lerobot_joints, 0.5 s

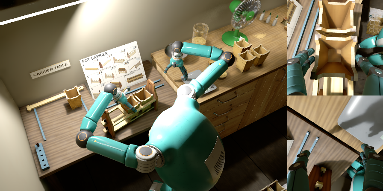R joints 109 140 -75 130 114 -92 -169, 263 -464 157, -1 0 -100, -100 -9 1, 126, tips 0 -76 146, 12 74 147, -12 74 147. L joints 110 40 -58 104 105 -79 67, 397 -91 150, -18 -43 -88, -93 37 0, 104, tips 0 61 146, 12 -60 147, -12 -60 147. Torso joints 389. Base. Camera -251 759 1443, 35 -56 -75, -86 -51 -2
{"right_j1.pos": 109.3, "right_j2.pos": 140.1, "right_j3.pos": -75.5, "right_j4.pos": 130.2, "right_j5.pos": 113.8, "right_j6.pos": -92.2, "right_j7.pos": -168.9, "right_grip.pos": 100, "right_thumb_x.pos": 0.0, "right_thumb_y.pos": -75.6, "right_thumb_z.pos": 145.5, "right_index_x.pos": 11.5, "right_index_y.pos": 73.9, "right_index_z.pos": 146.9, "right_middle_x.pos": -11.5, "right_middle_y.pos": 74.0, "right_middle_z.pos": 146.8, "left_j1.pos": 110.1, "left_j2.pos": 40.0, "left_j3.pos": -57.7, "left_j4.pos": 104.3, "left_j5.pos": 104.9, "left_j6.pos": -79.3, "left_j7.pos": 67.4, "left_grip.pos": 83, "left_thumb_x.pos": 0.0, "left_thumb_y.pos": 61.3, "left_thumb_z.pos": 145.5, "left_index_x.pos": 11.5, "left_index_y.pos": -60.1, "left_index_z.pos": 146.9, "left_middle_x.pos": -11.5, "left_middle_y.pos": -59.8, "left_middle_z.pos": 147.2, "t1.pos": 388.9, "forward.pos": 0.0, "left.pos": 0.0, "turn_left.pos": 0.0}

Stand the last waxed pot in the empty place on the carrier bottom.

{"right_j1.pos": 109.3, "right_j2.pos": 140.1, "right_j3.pos": -75.5, "right_j4.pos": 130.3, "right_j5.pos": 113.8, "right_j6.pos": -92.2, "right_j7.pos": -168.9, "right_grip.pos": 100, "right_thumb_x.pos": 0.0, "right_thumb_y.pos": -75.5, "right_thumb_z.pos": 145.5, "right_index_x.pos": 11.5, "right_index_y.pos": 73.8, "right_index_z.pos": 146.9, "right_middle_x.pos": -11.5, "right_middle_y.pos": 73.4, "right_middle_z.pos": 147.0, "left_j1.pos": 111.3, "left_j2.pos": 41.4, "left_j3.pos": -56.0, "left_j4.pos": 103.6, "left_j5.pos": 107.1, "left_j6.pos": -81.3, "left_j7.pos": 66.6, "left_grip.pos": 85, "left_thumb_x.pos": 0.0, "left_thumb_y.pos": 62.5, "left_thumb_z.pos": 145.4, "left_index_x.pos": 11.5, "left_index_y.pos": -61.4, "left_index_z.pos": 146.8, "left_middle_x.pos": -11.5, "left_middle_y.pos": -61.3, "left_middle_z.pos": 147.1, "t1.pos": 388.9, "forward.pos": 0.1, "left.pos": -0.1, "turn_left.pos": 0.0}
